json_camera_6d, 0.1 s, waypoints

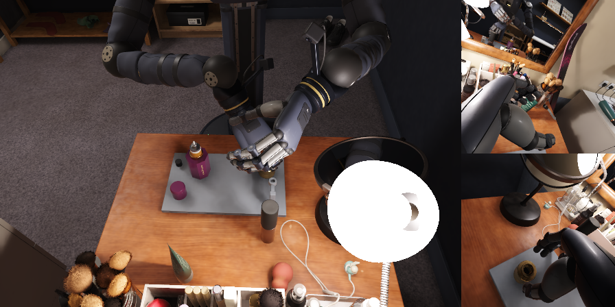R 84 -1 745, 21 54 81, 49 66 -57, 55, tips 15 12 125, 24 82 125, 6 82 125, -10 40 66, -21 40 59. L 9 -27 542, -90 25 34, 2 -78 62, 68, tips 15 -5 125, 21 -88 125, 4 -88 125, -12 -89 122, -27 -89 109. Camera 674, -5 -62 -78
{"right": {"position": [0.084, -0.001, 0.745], "rotation": [0.844, -0.521, 0.127, 0.493, 0.660, -0.567], "gripper": 0.055, "thumb": [0.015, 0.012, 0.125], "index": [0.024, 0.082, 0.125], "middle": [0.006, 0.082, 0.125], "ring": [-0.010, 0.040, 0.066], "little": [-0.021, 0.040, 0.059]}, "left": {"position": [0.009, -0.027, 0.542], "rotation": [-0.427, -0.568, -0.704, 0.018, -0.783, 0.621], "gripper": 0.068, "thumb": [0.015, -0.005, 0.125], "index": [0.021, -0.088, 0.125], "middle": [0.004, -0.088, 0.125], "ring": [-0.012, -0.089, 0.122], "little": [-0.027, -0.089, 0.109]}}

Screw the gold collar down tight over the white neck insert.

{"right": {"position": [0.088, 0.002, 0.748], "rotation": [0.737, -0.565, 0.371, 0.672, 0.556, -0.488], "gripper": 0.055, "thumb": [0.015, 0.012, 0.125], "index": [0.024, 0.082, 0.125], "middle": [0.007, 0.082, 0.125], "ring": [-0.010, 0.040, 0.067], "little": [-0.021, 0.040, 0.059]}, "left": {"position": [-0.058, 0.008, 0.569], "rotation": [-0.307, -0.647, -0.698, 0.257, -0.763, 0.594], "gripper": 0.068, "thumb": [0.015, -0.005, 0.125], "index": [0.021, -0.089, 0.126], "middle": [0.004, -0.089, 0.125], "ring": [-0.012, -0.089, 0.122], "little": [-0.027, -0.091, 0.108]}}
